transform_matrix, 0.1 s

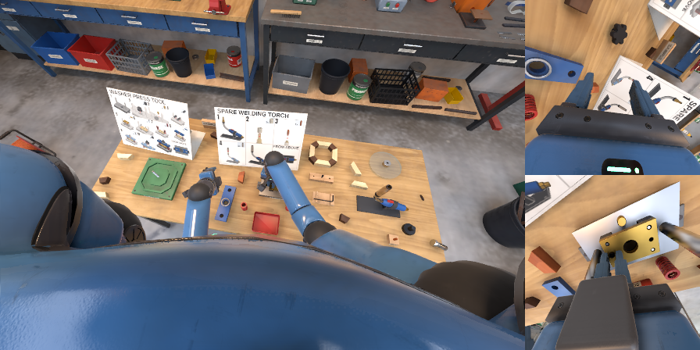R 462 28 63, 0 0 -100, -22 -98 0, 13. L 421 282 137, 63 12 -77, 71 31 63, 65. Base. Camera 90 11 923, 43 7 -90, 17 -99 0
right matrix: 0.976 -0.218 0.003 0.462 -0.218 -0.976 0.000 0.028 0.002 -0.001 -1.000 0.063; gripper: 0.013
left matrix: -0.319 0.709 0.629 0.421 0.941 0.315 0.124 0.282 -0.110 0.632 -0.767 0.137; gripper: 0.065
base: 0.000 0.000 0.000

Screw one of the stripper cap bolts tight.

right matrix: 0.985 -0.175 0.002 0.462 -0.175 -0.985 0.000 0.027 0.002 -0.001 -1.000 0.062; gripper: 0.023
left matrix: -0.318 0.708 0.630 0.421 0.942 0.313 0.122 0.282 -0.111 0.632 -0.767 0.137
base: 0.000 0.000 -0.001
